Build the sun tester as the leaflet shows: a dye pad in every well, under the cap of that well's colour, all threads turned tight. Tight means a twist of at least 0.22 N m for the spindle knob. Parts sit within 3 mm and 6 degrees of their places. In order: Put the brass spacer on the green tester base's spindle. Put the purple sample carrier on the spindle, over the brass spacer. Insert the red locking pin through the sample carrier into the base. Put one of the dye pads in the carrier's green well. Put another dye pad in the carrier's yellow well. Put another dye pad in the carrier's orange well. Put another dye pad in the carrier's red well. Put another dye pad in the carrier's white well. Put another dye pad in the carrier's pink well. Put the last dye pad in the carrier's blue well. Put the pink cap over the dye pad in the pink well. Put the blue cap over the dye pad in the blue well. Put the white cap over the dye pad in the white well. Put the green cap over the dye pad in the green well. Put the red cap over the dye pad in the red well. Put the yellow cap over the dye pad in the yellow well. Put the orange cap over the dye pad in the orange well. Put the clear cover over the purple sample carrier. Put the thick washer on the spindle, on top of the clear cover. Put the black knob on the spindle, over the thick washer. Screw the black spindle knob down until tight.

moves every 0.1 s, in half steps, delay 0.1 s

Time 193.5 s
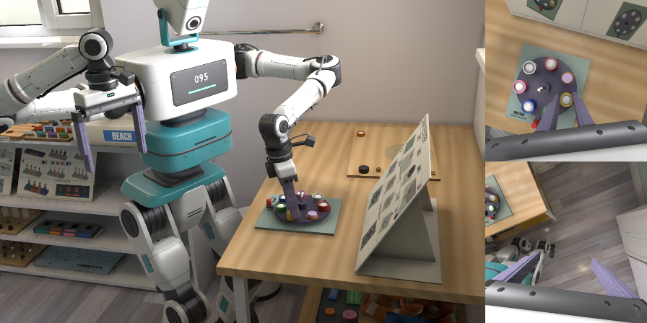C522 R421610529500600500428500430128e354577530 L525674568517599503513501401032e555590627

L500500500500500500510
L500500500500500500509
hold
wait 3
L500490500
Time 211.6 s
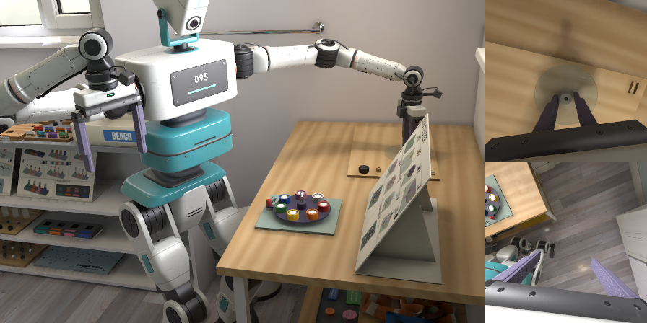C522 R421610529500600500428500430128e354577530 L634679675500600500513500401038e565592698

hold
hold
hold
L498482499
L495462497500500500490
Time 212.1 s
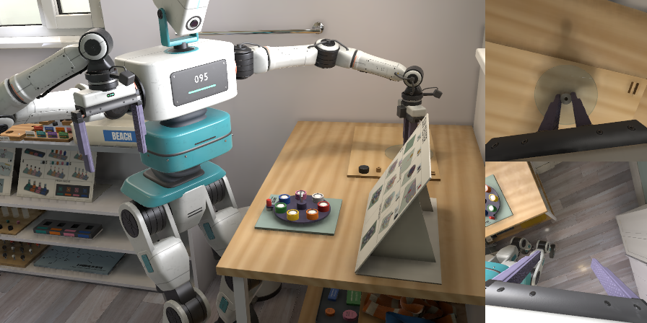C522 R421610529500600500428500430128e354577530 L634678675500600500513500401025e564591698

L488444490
L476434478
L458436461502502501500
L441446448502504501500
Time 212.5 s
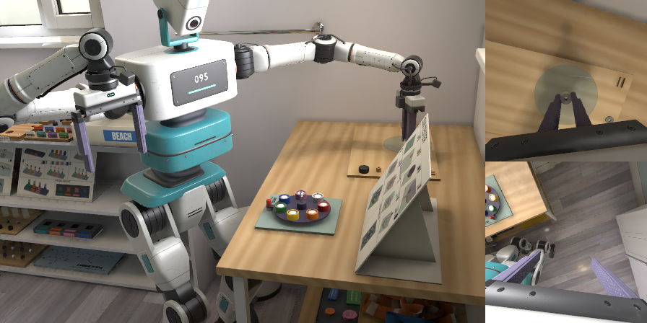C522 R421610529500600500428500430128e354576530 L630665672500600500513500401025e562587705

L431462437
L426480433499504502500
L423492431
L421498430499504502500
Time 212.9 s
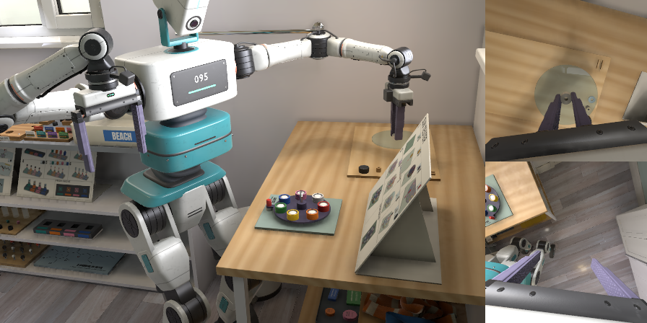C522 R421610529500600500428500430128e354576530 L617659660501600501510501401025e560586709

L421500430499504502500e503494492
L422500428498504503500e507490485
L422500428498504503500
L422502428499504502500
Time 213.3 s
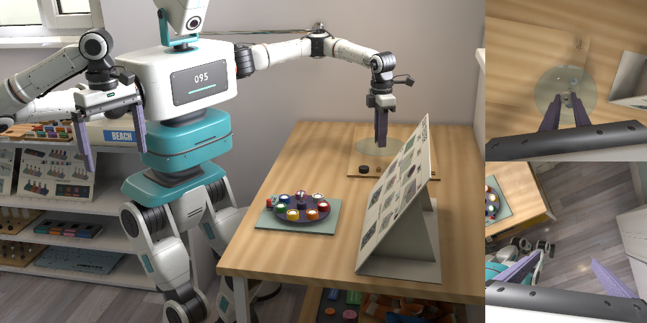C522 R421610529500600500428500430128e354576530 L597658642500600500507500400025e561585707

L424502430499504502500
L424500430499504502500
L423500431499504502500
L423500431500504500500e519486445
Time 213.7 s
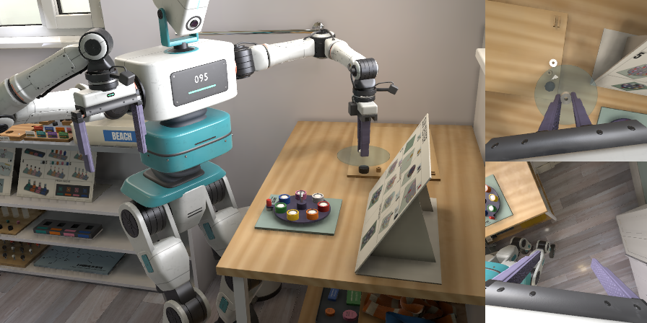C522 R421610529500600500428500430128e354576530 L582658628500600500505500400025e563584701

L424498430500504500500e519486438
L424498430499504502500e516490434
L423500431499506502500e513490428
L425500432e510490426
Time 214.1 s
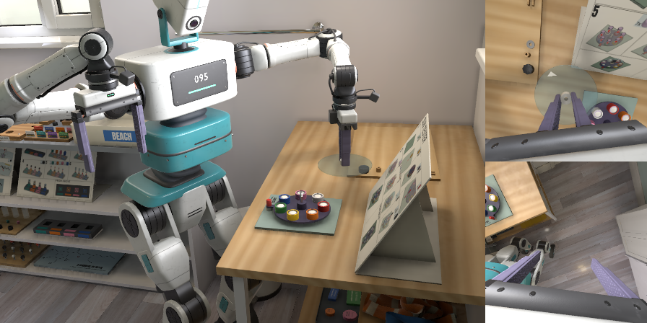C522 R421610529500600500428500430128e354576530 L563658611500600500501500400025e568581683

L423498431499504502500e505490418
L426498431499504502500
L430500436499504502500
L435500442
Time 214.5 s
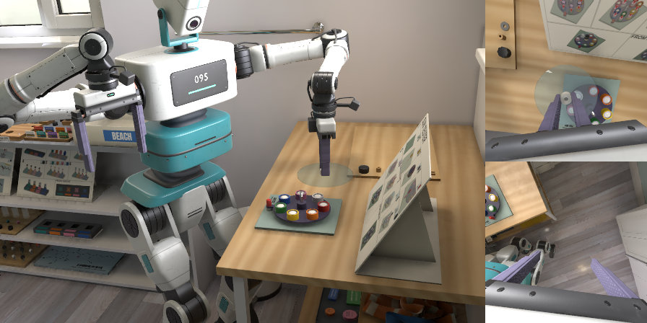C522 R421610529500600500428500430128e354576530 L548658597500600501498501400025e569580668

L448498452500502500500
L462500463500502500500
L476500478
L488498490497502501500
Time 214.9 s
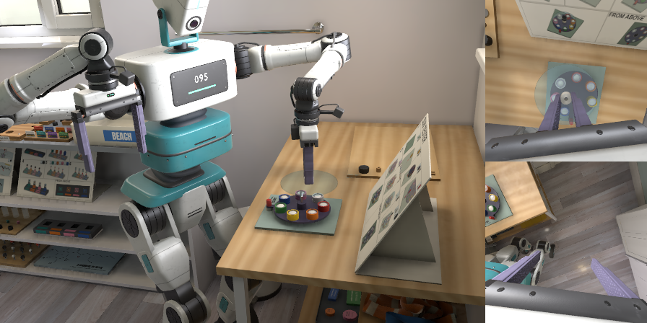C522 R421610529500600500428500430128e354576530 L536658586500600501496501400025e567580652

L496498495
hold
L500500500
hold
hold
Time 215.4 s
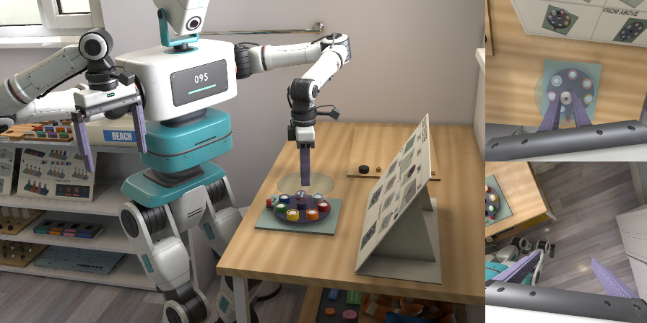C522 R421610529500600500428500430128e354577530 L534658585500600500496500400025e566580652

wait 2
L494500494
L489502488
L485506486
L484508487
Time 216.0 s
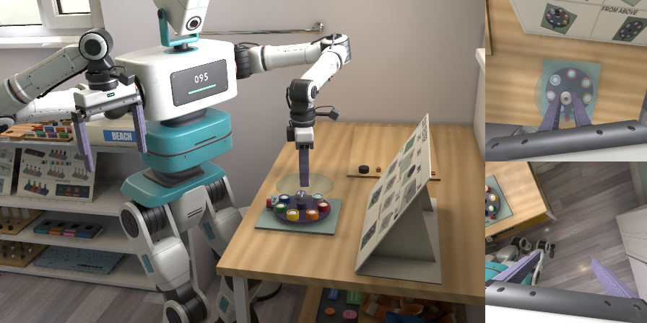C522 R421610529500600500428500430128e354577530 L533659583500600500496500400025e566580649

L489506491
L495506497
L498504499
L500504500
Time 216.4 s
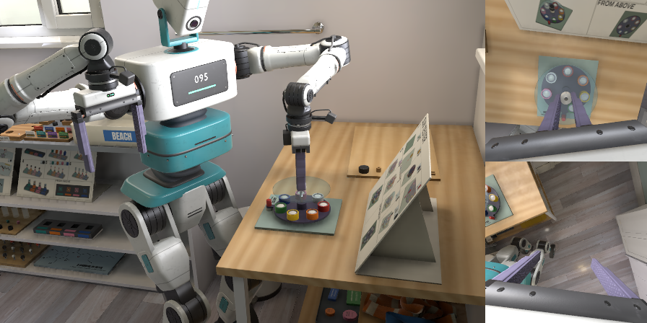C522 R421610529500600500428500430128e354577530 L531660582500600500496500400025e565581648

L500504500
L500506500
L500506500
L500508500
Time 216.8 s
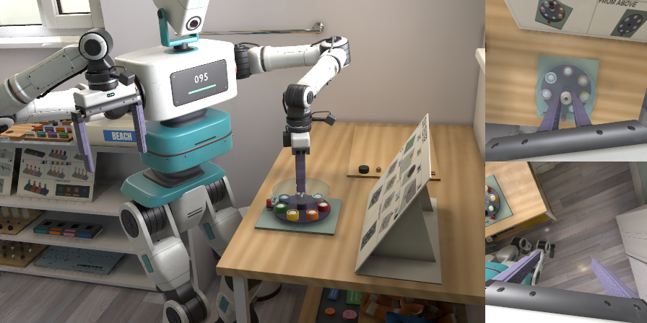C522 R421610529500600500428500430128e354577530 L531662582500600500496500400025e565582648

L500510500
L500514500
L500520500
L500524500
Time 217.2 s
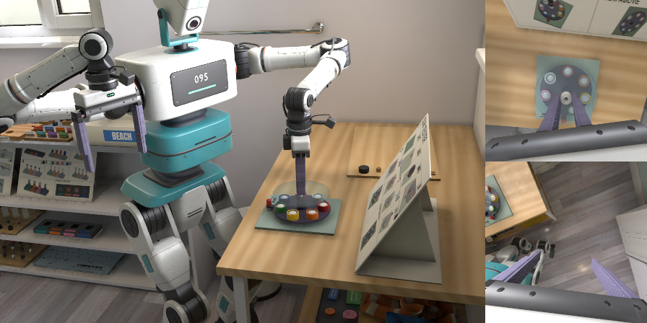C522 R421610529500600500428500430128e354577530 L531665582500600500496500400025e565583647

L500524500e499504497
L500520500
L500512500
L500506500
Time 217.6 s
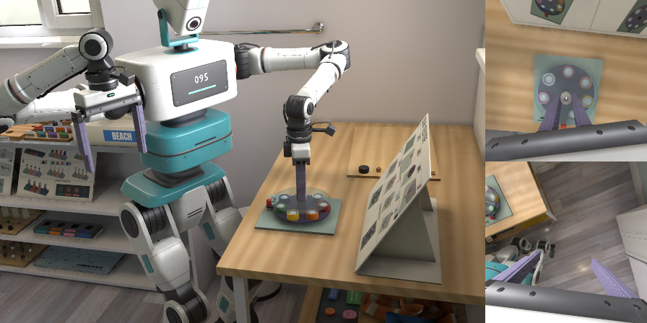C522 R421610529500600500428500430128e354577530 L531669582500600500496500400025e565584647

hold
L500502500
hold
hold
L500500500500500500510
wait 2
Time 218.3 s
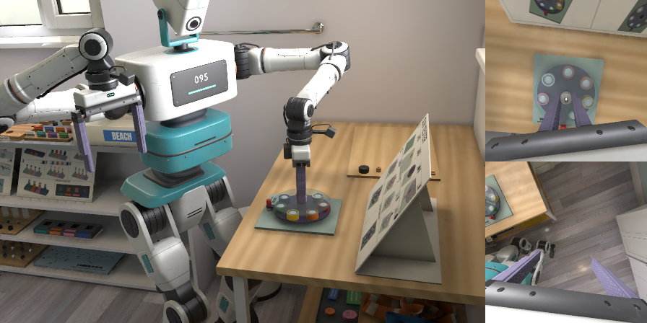C522 R421610529500600500428500430128e354577530 L531670582500600500496500400025e565585647

hold
hold
hold
L500498500
L498482499
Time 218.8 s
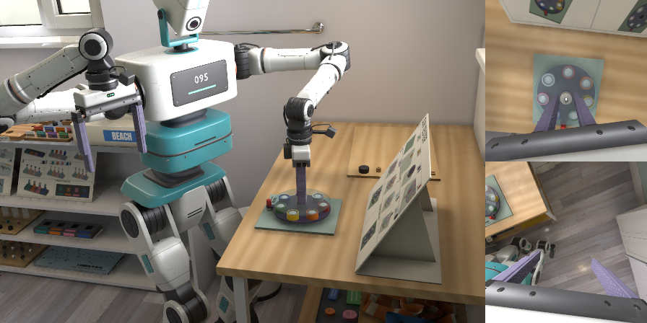C522 R421610529500600500428500430128e354577530 L531670582500600500496500400035e565585647

L500462500
L503446502
L512442510
L540466530
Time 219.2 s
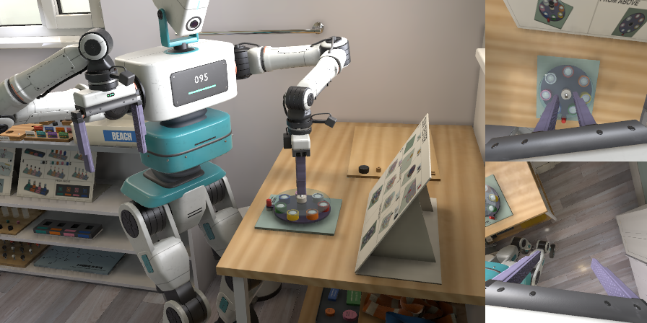C522 R421610529500600500428500430128e354577530 L532659583500600500496500400035e566580649

L567498551
L582510560
L581512562e510506580
L580512561e504502572
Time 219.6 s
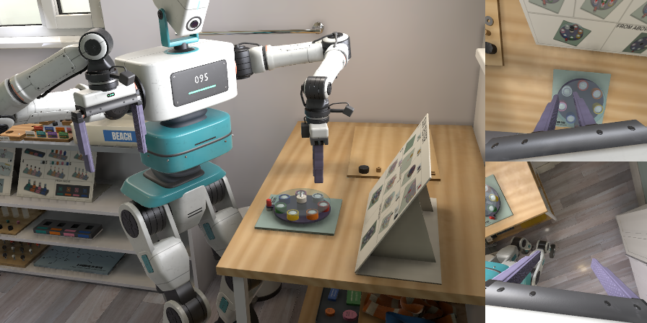C522 R421610529500600500428500430128e354577530 L549660595499600500496499400035e569581667

L581510559
L582510560
L582512560
L582512560
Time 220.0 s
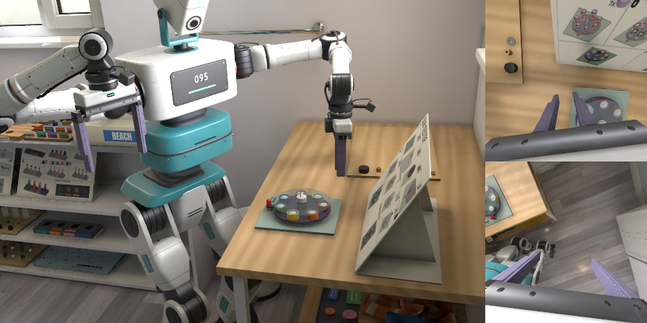C522 R421610529500600500428500430128e354577530 L565662607499600499496499400035e569582679

L582510560
L580510561
L580512561
L582512560
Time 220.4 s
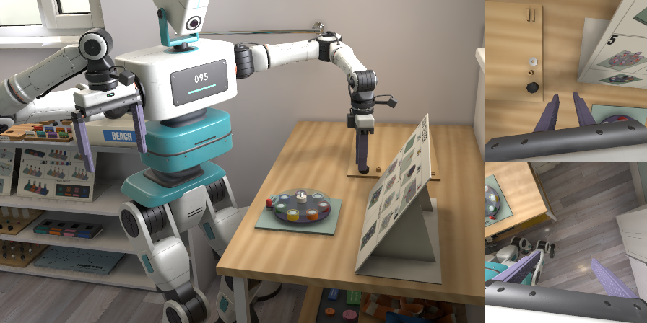C522 R421610529500600500428500430128e354577530 L585665622499600500496499400035e566586694

L581512559e492502523
L574514555e494498517
L568514549
L555516540
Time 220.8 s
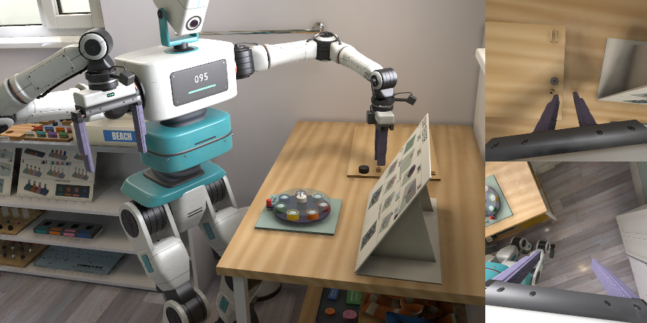C522 R421610529500600500428500430128e354577530 L600667633499600500496499400035e565586698

L538518529
L522514517
L510510507
L504506500
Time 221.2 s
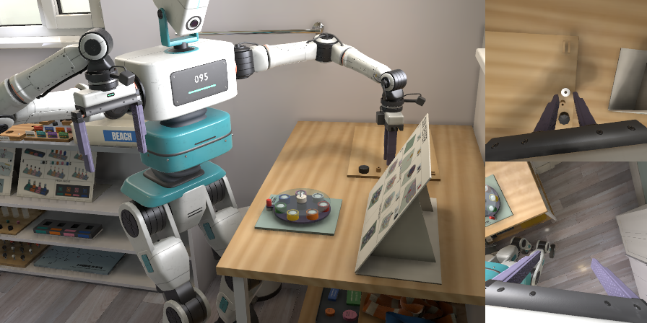C522 R421610529500600500428500430128e354577530 L607671639499600500496500400035e564587698

hold
hold
hold
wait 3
L499512502
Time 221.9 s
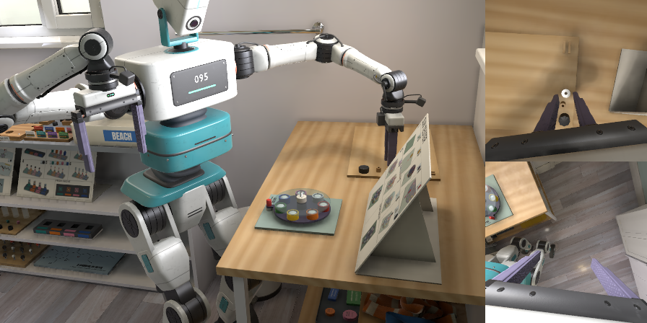C522 R421610529500600500428500430128e354576530 L608671639500600500496500400035e565588698

L499524502
L500530500
L501528498
L500522500
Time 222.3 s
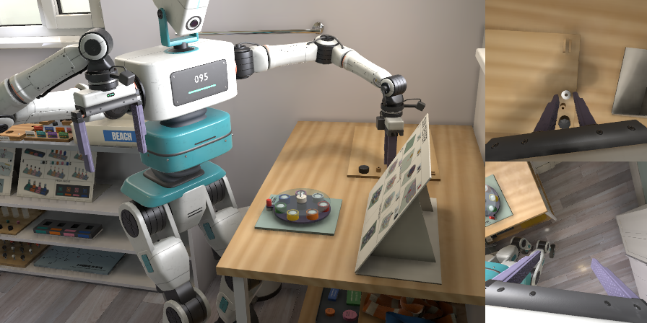C522 R421610529500600500428500430128e354576530 L608676639500600500496500400035e565589697

L500516500
L500510500
L500506500
L500504500
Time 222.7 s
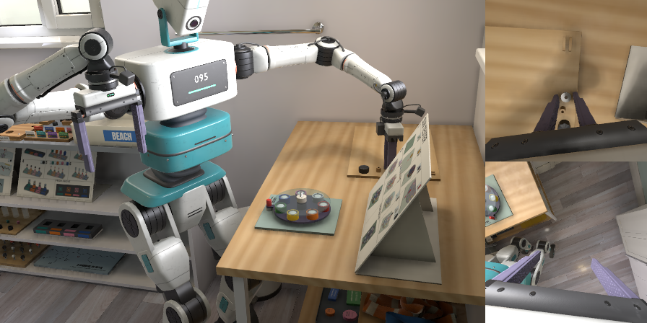C522 R421610529500600500428500430128e354576530 L608680639500600500496500400035e565590697

hold
hold
L500500500500500500481
hold
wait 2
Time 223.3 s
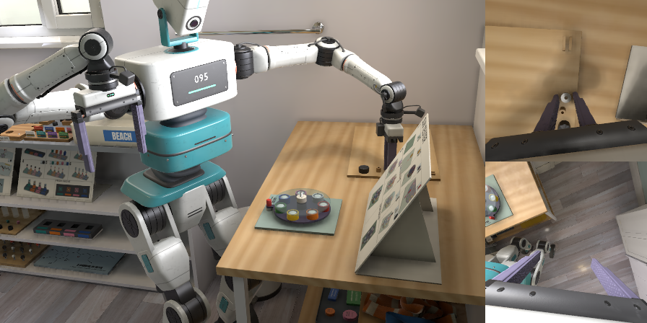C522 R421610529500600500428500430128e354576530 L608680639500600500496500400035e565590696

hold
hold
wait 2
L498480499
L495460497
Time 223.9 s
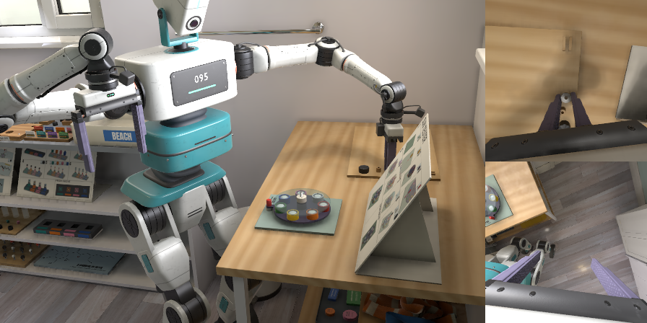C522 R421610529500600500428500430128e354576530 L608680639500600500496500400025e565590697

L485442490
L473434480
L452438464
L433448449e503478488
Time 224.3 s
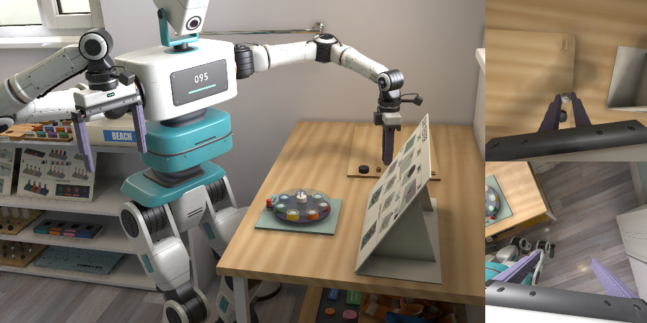C522 R421610529500600500428500430128e354576530 L603667636500600500496500400025e564586699

L424466441
L419482438
L416494439
L416498439
